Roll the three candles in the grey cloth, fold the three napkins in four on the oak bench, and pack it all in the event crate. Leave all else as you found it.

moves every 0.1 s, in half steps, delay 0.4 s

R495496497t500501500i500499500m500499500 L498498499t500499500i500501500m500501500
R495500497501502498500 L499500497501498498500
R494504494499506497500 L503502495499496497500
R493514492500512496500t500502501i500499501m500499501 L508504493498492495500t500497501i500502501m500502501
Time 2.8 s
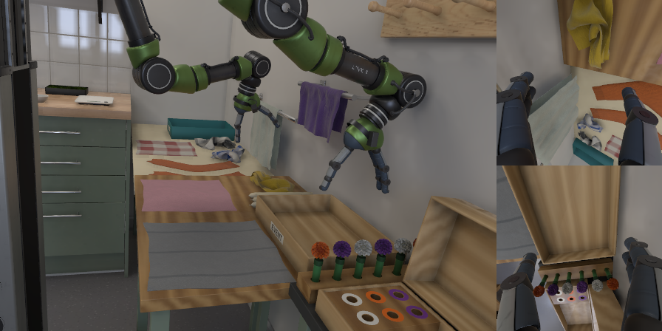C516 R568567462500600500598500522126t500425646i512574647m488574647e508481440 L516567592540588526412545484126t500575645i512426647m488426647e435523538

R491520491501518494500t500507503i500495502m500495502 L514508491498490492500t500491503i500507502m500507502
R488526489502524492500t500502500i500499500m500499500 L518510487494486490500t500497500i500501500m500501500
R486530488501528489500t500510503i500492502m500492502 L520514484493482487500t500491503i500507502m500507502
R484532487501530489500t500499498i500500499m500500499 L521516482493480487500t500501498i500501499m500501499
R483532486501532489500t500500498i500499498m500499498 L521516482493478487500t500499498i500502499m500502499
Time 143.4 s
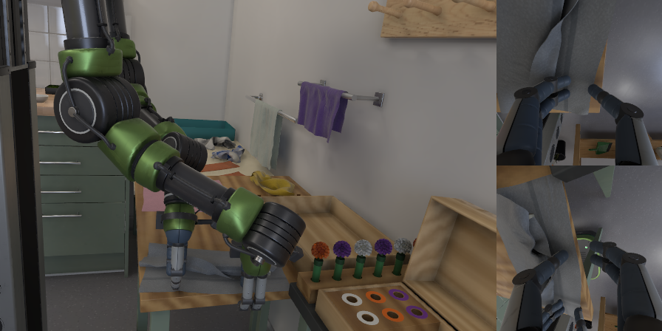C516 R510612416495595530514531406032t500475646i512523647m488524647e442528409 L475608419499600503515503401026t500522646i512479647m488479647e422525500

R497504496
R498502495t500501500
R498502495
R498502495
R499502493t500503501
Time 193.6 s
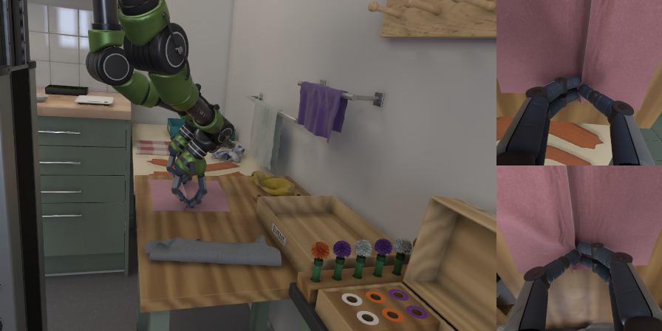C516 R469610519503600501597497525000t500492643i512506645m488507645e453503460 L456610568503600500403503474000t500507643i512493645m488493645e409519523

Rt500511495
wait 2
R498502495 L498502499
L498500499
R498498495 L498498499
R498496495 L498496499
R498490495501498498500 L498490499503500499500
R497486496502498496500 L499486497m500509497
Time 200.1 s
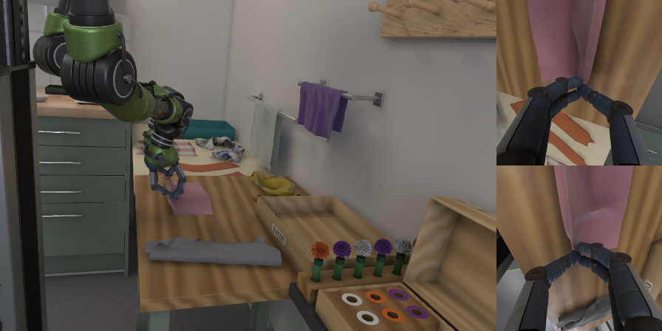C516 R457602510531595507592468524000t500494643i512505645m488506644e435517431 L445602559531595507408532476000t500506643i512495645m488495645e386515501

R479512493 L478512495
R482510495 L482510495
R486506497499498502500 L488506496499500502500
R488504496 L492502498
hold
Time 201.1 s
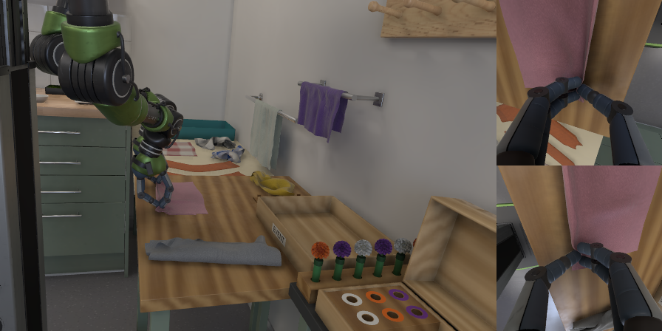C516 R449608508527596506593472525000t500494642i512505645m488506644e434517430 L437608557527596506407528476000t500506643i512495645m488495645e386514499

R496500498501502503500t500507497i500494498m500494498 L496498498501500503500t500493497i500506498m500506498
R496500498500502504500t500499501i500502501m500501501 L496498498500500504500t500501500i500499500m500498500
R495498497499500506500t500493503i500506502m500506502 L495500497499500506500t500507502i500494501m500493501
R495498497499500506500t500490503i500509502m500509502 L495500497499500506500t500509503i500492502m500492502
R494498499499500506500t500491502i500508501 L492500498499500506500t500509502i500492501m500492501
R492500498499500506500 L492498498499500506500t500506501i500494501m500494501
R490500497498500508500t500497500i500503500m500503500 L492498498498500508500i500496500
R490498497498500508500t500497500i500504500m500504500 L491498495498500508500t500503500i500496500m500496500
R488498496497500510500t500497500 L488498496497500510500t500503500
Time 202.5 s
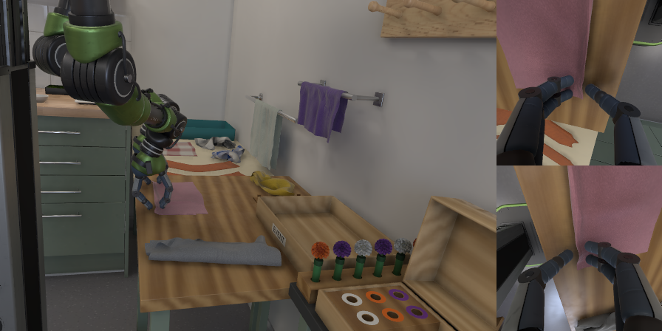C516 R446608507518598504595481525019t500482646i512517647m488517647e435517432 L434608556518598504405519475018t500518646i512483647m488483647e387514501

R500478500t500497500i500503500 L500478500t500502500
R503472499t500497500i500503500m500503500 L503472499t500503500i500497500m500497500
R505470498 L505470498500496500500
R510472494500502500500i500502500 L510474498498494499500t500502500i500498500m500498500
R518476492501504498500 L514478499498486499500
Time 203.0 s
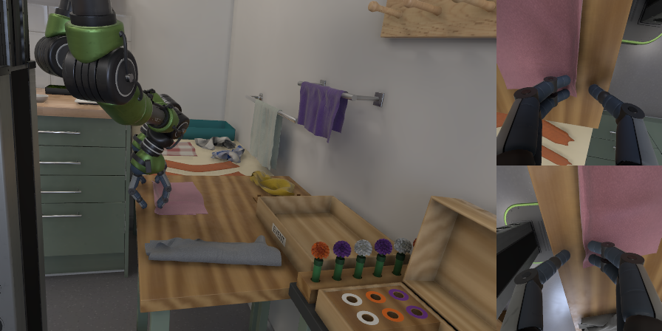C516 R444607507512599503596488525027t500477646i512522647m488522647e435517432 L432607556512599503404512475028t500523646i512478647m488478647e387515502

R525478488502506496500t500499500m500501500 L522482498497480501500t500502500i500498500m500498500
R531480485502508496500 L526482498496470500500
R535480480503510495500i500501500 L530482498496464500500i500498500
R540482476503510495500 L531484496496460500500m500499500
R544482474503510495500 L532486495496458500500t500501500m500499500
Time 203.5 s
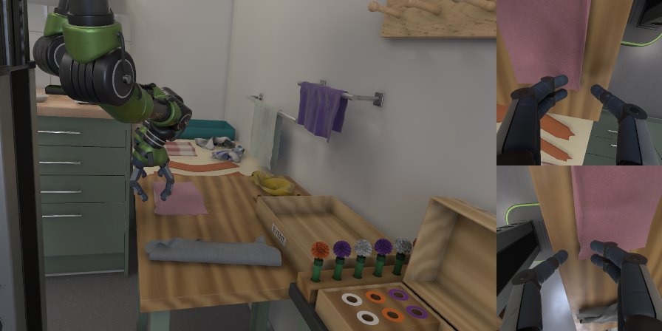C516 R446601506512599503596487524033t500474646i512525647m488525647e435517430 L433602556512599503405513471034t500526646i512475647m488475647e386515501

R544482474504510493500 L532488492494456499500
R544484474504508493500 L529492493494456499500t500501500i500499500m500499500
R543484475504506493500 L525494491496458500500m500499500
R541484474502504492500 L521496491496460500500t500501500i500499500m500499500
R538484475502502492500 L517498489496464500500m500499500
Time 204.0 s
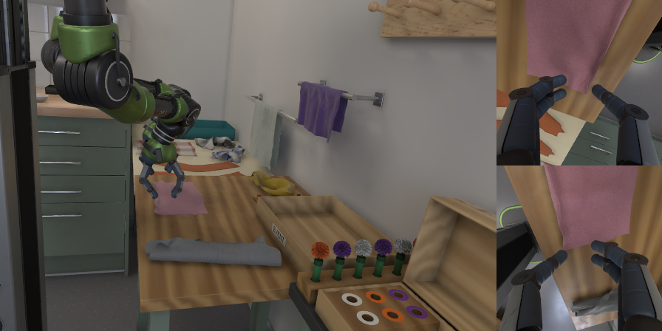C516 R455597502516599504597484516035t500474646i512526647m488525647e434518423 L441598555511599503418511444038t500528646i512473647m488473647e390516506

R538484475502500492500 L516498488496466500500t500501500i500499500m500499500
R538484475502500492500 L514498487496466503500m500499500
R538484475502500492500 L514498487496466503500t500501500i500499500m500499500
R538484475503500490500 L515498485496466503500
R539484473501500489500 L515498485497466501500t500501500i500499500m500499500
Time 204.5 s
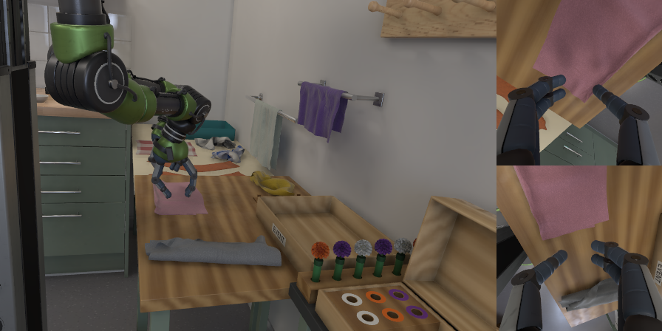C516 R464594497521598505597479512035t500474646i512526647m488525647e433519420 L446597554510599503437509423040t500529646i512472647m488472647e392517507

R539486473501500489500 L514500483497466501500
R540486472501500489500 L512500482497466501500t500501500i500499500m500499500
R540486472503500490500 L513502480496466503500
R540486472502500488500 L513500480496466503500i500499500m500499500
R540486472502500488500 L513502480496466503500
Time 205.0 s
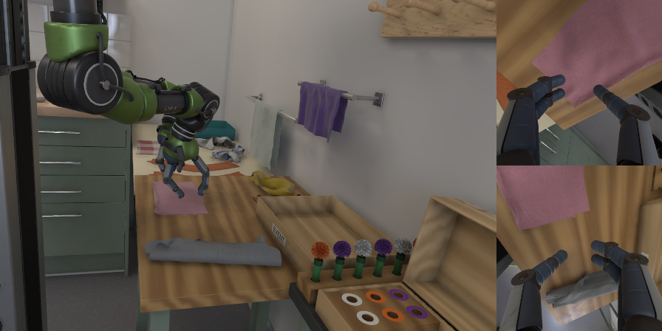C516 R473590492527596507595473512035t500474646i512526647m488525647e432519416 L449597551507600503458505409042t500530646i512471647m488471647e392517508

R540486472502500488500 L511502479496466503500
R541486470502502488500 L510502478495466502500
R541486470502500488500 L511504476496466503500t500501500m500499500
R542488468502500488500 L511504476496466503500
R542488468502500488500 L509504475496466503500
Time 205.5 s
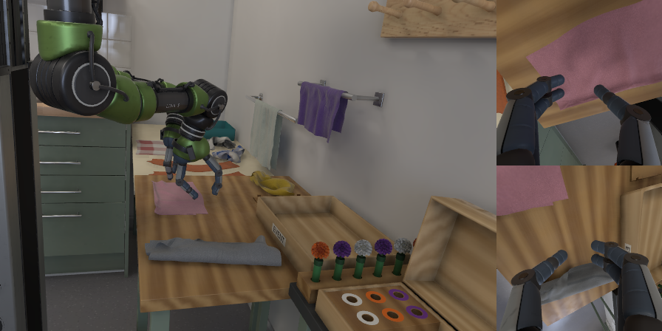C516 R482588486534594509593465512035t500474646i512526647m488525647e430519413 L452597547504600502483503401044t500531646i512470647m488470647e391517508

R538490471502500488500 L508504477496468503500
R537490474502500488500 L505504478496472503500
R527492478501500489500 L502504483499478502500
R520494484 L500504487499484502500
R509496491500500496500
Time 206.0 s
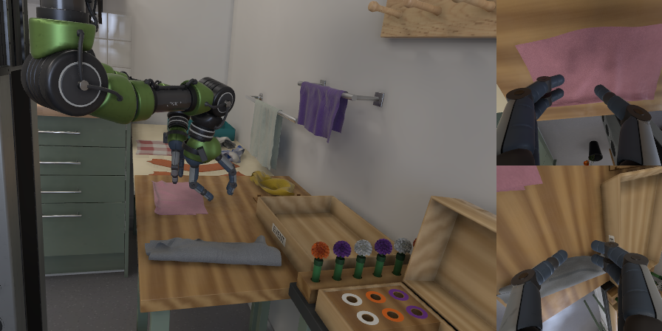C516 R493585479543590511589456511035t500474646i512526647m488525647e427519410 L455598541501600500512499401045t500532646i512470647m488469647e389516507

hold
hold
R498500499
hold
Lt500501500i500498500m500499500
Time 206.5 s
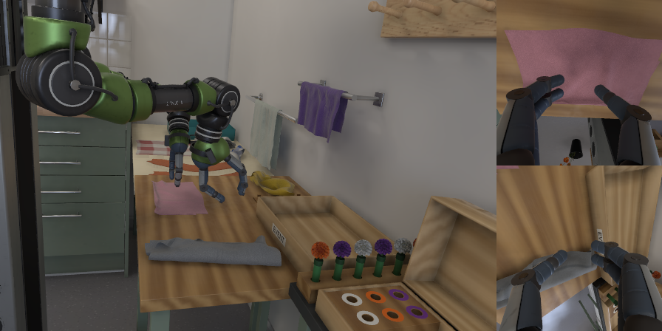C516 R498583475548587511586451510035t500474646i512526647m488525647e426519409 L456599538500600499525499403045t500532646i512470647m488469647e387516506

L499498497
L498500495499500502500t500503500i500496500m500497500
L497500489500500504500t500503500
L496500486499500506500t500504500i500497500m500497500
L495500484501500507500t500504500i500496500m500496500
L496502482501500507500m500496500
L496504482501500507500t500505500i500495500m500495500
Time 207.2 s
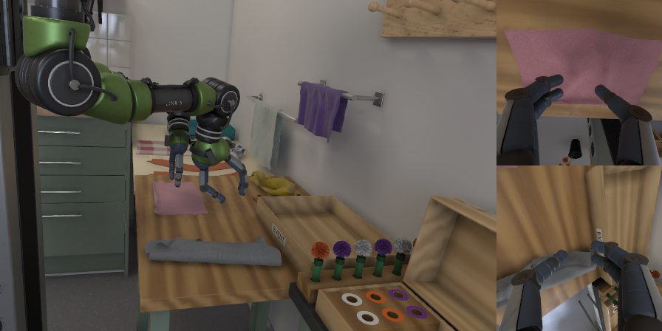C516 R498583475549587511586450510035t500474646i512526647m488525647e426519409 L456599538499600498525499403048t500533646i512468647m488468647e387516506

L494504481499500506500
L496504482498500508500t500505500i500495500m500495500
L496506482500500509500
L495506484501500507500t500505500i500495500m500494500
L494508486501500507500m500496500
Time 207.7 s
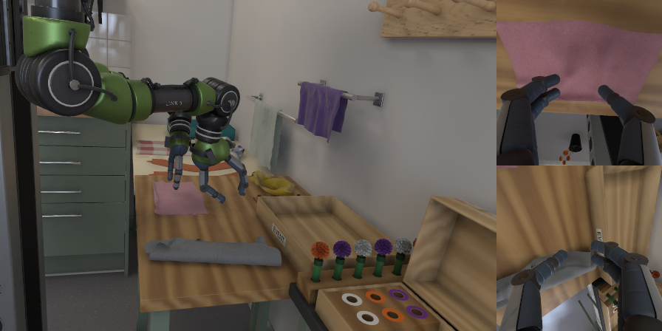C516 R498583475549587511586450510035t500474646i512526647m488525647e426519409 L455600535494600499525500403058t500538646i512463647m488463647e386516508

L494508486499498506500t500505500i500495500m500495500
L496508486499500506500i500496500m500496500
L495508488499500506500t500505500i500495500m500495500
L494510490501500507500i500496500m500496500
L494512490501500507500t500505500i500495500m500495500
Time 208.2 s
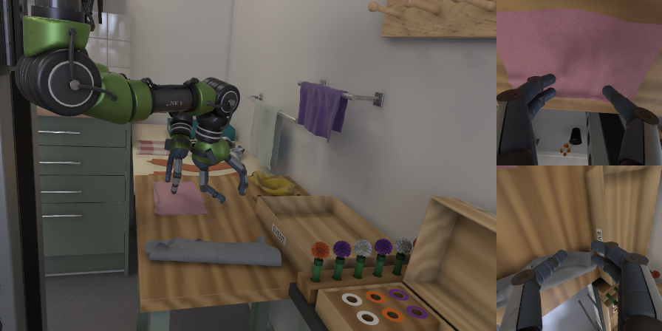C516 R498583475549587511586450510035t500474646i512526647m488525647e426519409 L454601531488599499525502403071t500545646i512457647m488456647e385516510

L494514490501500507500t500504500i500495500m500496500
L496514491m500496500
L497514494500500504500t500503500i500497500
L497510496
L497508496
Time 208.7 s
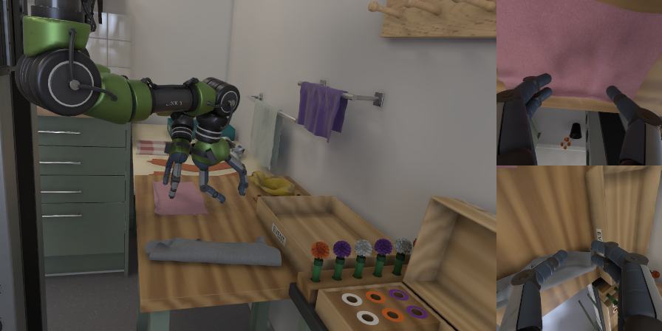C516 R498583475549587511586450510035t500474646i512526647m488525647e426519409 L453604529483598498525503403083t500551646i512451647m488450647e386516511

hold
hold
hold
hold
hold
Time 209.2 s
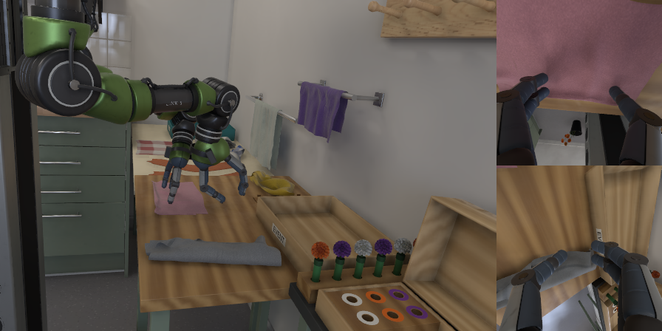C516 R498583475549587511586450510035t500474646i512526647m488525647e426519409 L452606528480598498525504403091t500555646i512446647m488447647e387517513

L498500499
L498502499
hold
L498502499
hold
L497502501
hold
L498502499
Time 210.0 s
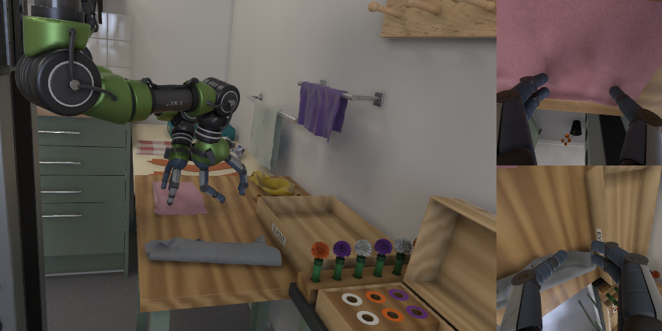C516 R498583475549587511586450510035t500474646i512526647m488525647e426519409 L452607527480598498525504403091t500555646i512446647m488447647e387517513

hold
hold
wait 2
L496500500
L492502498499502502500
L488502498
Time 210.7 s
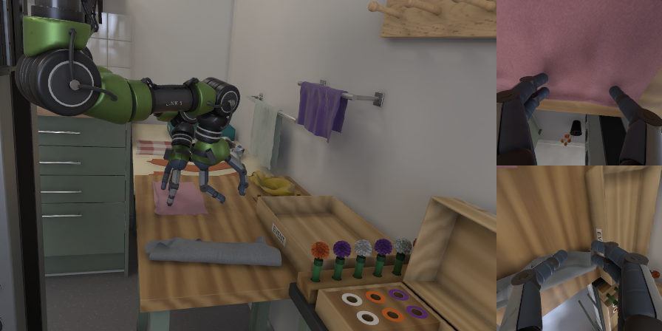C516 R498583475549587511586450510035t500474646i512526647m488525647e426519409 L452608527480598498525504403091t500555646i512446647m488447647e388517513

L488502498500502500500
L488502498500502500500
L488502496500504500500
L488502496
L488502496
L492500498
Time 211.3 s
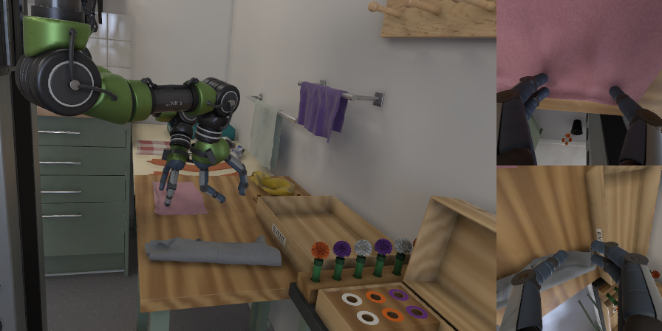C516 R498583475549587511586450510035t500474646i512526647m488525647e426519409 L450608527479598498524503403091t500555646i512446647m488447647e387516512

hold
hold
hold
L498502499
L498506499
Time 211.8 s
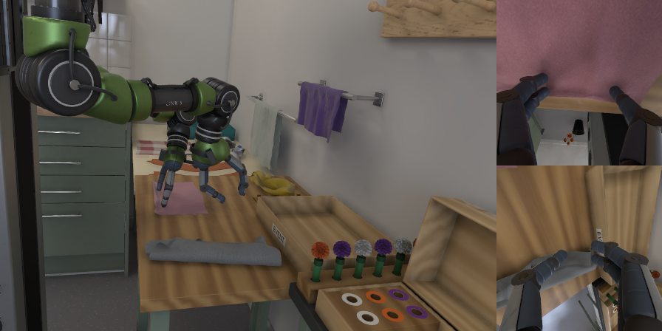C516 R498583475549587511586450510035t500474646i512526647m488525647e426519409 L448609527479598498523503403091t500555646i512446647m488447647e386516512

L498506499
L498506499
hold
L498504499
L498502499
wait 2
